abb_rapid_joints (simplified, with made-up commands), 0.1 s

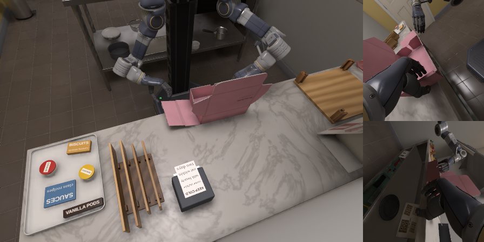R joints 87 30 -55 109 88 -95 -95, 415 -270 830, 59 18 -79, 1 97 23, 44, tips 15 17 124, 21 76 125, 4 76 125, -12 76 122, -28 78 109. L joints 32 76 -63 76 98 -89 -51, 510 86 886, 0 0 -100, 5 100 0, 35, tips 15 -22 125, 21 -72 126, 4 -72 125, -13 -73 121, -28 -74 109. Torso joints 440. Base. Camera 1029 -406 1567, -52 20 -83, 33 94 3
T_ROB_R: MoveAbsJ [86.7,30.4,-54.7,108.7,87.6,-95.3,-95.3], v10, fine, tool0;
T_ROB_R: g_MoveTo 43.7;
T_ROB_R: Set_thumb [15.0,17.3,124.4];
T_ROB_R: Set_index [21.1,75.6,125.1];
T_ROB_R: Set_middle [4.2,76.4,125.2];
T_ROB_R: Set_ring [-12.1,76.1,121.6];
T_ROB_R: Set_little [-27.9,78.5,109.2];
T_ROB_L: MoveAbsJ [31.8,75.7,-62.9,75.9,97.7,-89.0,-50.9], v10, fine, tool0;
T_ROB_L: g_MoveTo 35.3;
T_ROB_L: Set_thumb [14.7,-21.6,124.7];
T_ROB_L: Set_index [21.2,-72.3,125.7];
T_ROB_L: Set_middle [3.8,-71.5,125.2];
T_ROB_L: Set_ring [-12.9,-72.7,121.3];
T_ROB_L: Set_little [-27.6,-74.4,109.3];
Set_torso [440.3];
Set_base [0.0,0.0,0.0];

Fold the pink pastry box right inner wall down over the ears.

T_ROB_R: g_MoveTo 43.6;
T_ROB_R: Set_thumb [15.2,16.6,124.4];
T_ROB_R: Set_index [21.1,75.7,125.1];
T_ROB_R: Set_middle [4.1,77.1,125.2];
T_ROB_R: Set_ring [-12.1,76.3,121.6];
T_ROB_R: Set_little [-28.2,79.1,109.2];
T_ROB_L: MoveAbsJ [31.7,75.8,-62.9,75.9,97.6,-89.0,-50.4], v10, fine, tool0;
T_ROB_L: g_MoveTo 34.9;
T_ROB_L: Set_thumb [14.9,-21.7,124.7];
T_ROB_L: Set_index [21.1,-72.4,125.7];
T_ROB_L: Set_middle [3.8,-71.3,124.6];
T_ROB_L: Set_ring [-12.4,-72.2,121.3];
T_ROB_L: Set_little [-27.2,-73.9,109.1];
Set_base [0.1,0.1,0.0];
